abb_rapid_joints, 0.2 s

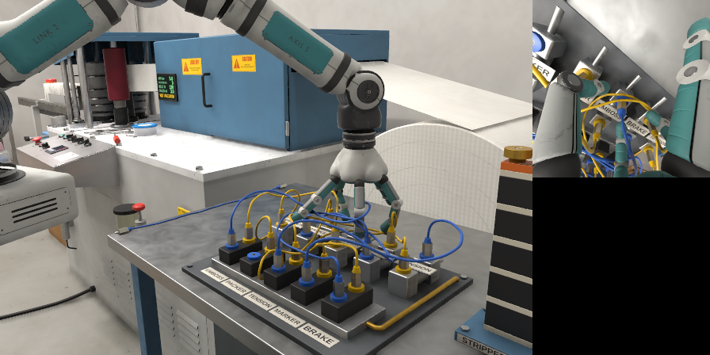R joints 47 49 76 0 55 76, 502 -477 875, 0 -1 -100, -54 -84 1, 72, tips 0 -40 143, 112 -37 129, 29 42 144, -24 33 144, -118 -39 124. Torso joints 654. Base. Camera -289 -756 1189, 82 50 -26, 51 -86 -3
MoveAbsJ [47.1,48.7,75.9,-0.4,54.8,75.9], vmax, fine, tool0;
g_MoveTo 72.1;
Set_thumb [0.0,-40.2,142.5];
Set_index [112.4,-36.6,129.4];
Set_middle [28.5,41.8,143.8];
Set_ring [-24.3,33.5,143.5];
Set_little [-117.6,-38.5,124.0];
Set_torso [654.2];
Set_base [0.0,0.0,0.0];

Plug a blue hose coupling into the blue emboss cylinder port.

MoveAbsJ [47.2,48.7,75.9,-0.4,54.8,76.0], vmax, fine, tool0;
g_MoveTo 70.5;
Set_thumb [0.0,-40.1,142.3];
Set_index [112.5,-36.8,129.4];
Set_middle [26.5,38.8,143.8];
Set_ring [-24.2,33.4,143.5];
Set_little [-116.6,-38.5,124.5];
Set_base [0.1,-0.1,0.0];
